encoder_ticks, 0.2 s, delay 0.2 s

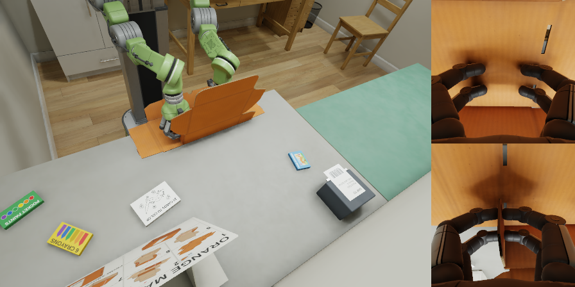R joints -8 20 25 60 141 114 60, 633 -129 872, 21 0 -98, 0 100 0, 0, tips 18 -10 129, 18 6 127, -18 7 127, -18 -8 127. L joints -15 26 26 46 139 119 64, 600 57 851, 1 0 -100, 1 100 0, 46, tips 18 31 131, 18 -32 131, -18 -32 131, -18 32 131. Torso joints 737. Base. Camera 1149 -363 1554, -48 39 -78, 50 86 11
1960,2279,2328,2734,3650,3350,2725,0,18,-10,129,18,6,127,-18,7,127,-18,-8,127,1877,2349,2339,2566,3635,3407,2772,46,18,31,131,18,-32,131,-18,-32,131,-18,32,131,737,0,0,2048

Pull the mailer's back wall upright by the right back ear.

1957,2279,2297,2728,3676,3295,2759,0,18,-9,128,18,1,125,-18,5,127,-18,-1,124,1877,2355,2317,2557,3647,3384,2788,59,18,32,132,18,-43,136,-18,-31,131,-18,36,133,736,0,0,2048
